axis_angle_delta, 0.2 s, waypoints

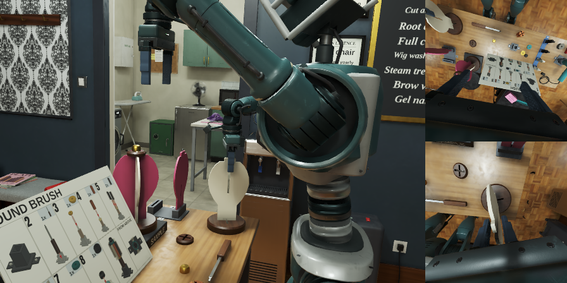R 295 -325 1022, -2 0 -100, 33 -94 -1, 24. L 415 40 1319, 0 0 -100, 0 100 0, 110. Base. Camera 59 831 1333, 25 -95 -18, -96 -26 5

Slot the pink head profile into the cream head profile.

right position: 0.0 0.0 0.0; gripper: 3.1
left position: 0.0 0.0 0.0
base: 0.0 0.0 0.0
